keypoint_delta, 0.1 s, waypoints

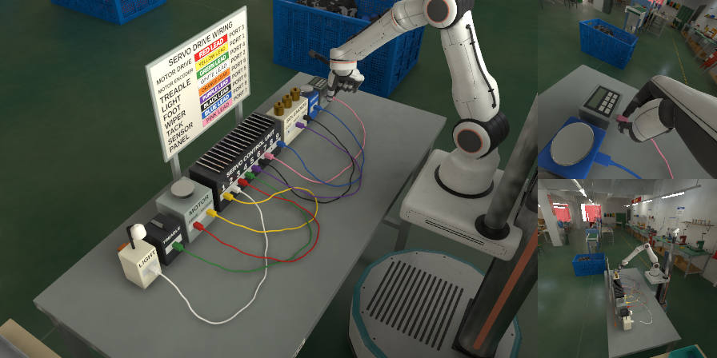R 234 1021 1590, -22 96 14, 55 0 84, 1, tips 22 51 176, 22 83 178, 10 64 89, -15 61 79, -31 59 72. Base. Camera 1095, -1 67 74, 100 1 0

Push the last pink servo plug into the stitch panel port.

R498500501502500505498500498t504526491i504474490m500499500r500500500l501499501 B500499500
